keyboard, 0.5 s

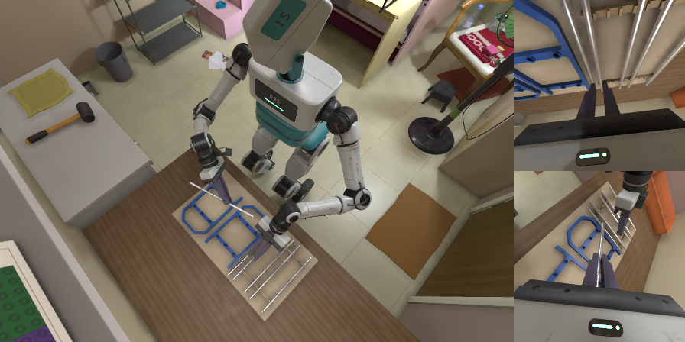R -109 1007 344, 33 74 -59, -24 -54 -81, 8. L -1 1096 143, -49 73 -48, 70 0 -71, 16. Base. Camera 1162, 1 91 42, 100 -1 0

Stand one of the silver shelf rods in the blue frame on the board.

R> a4 s2 k15 q34 j41 x8
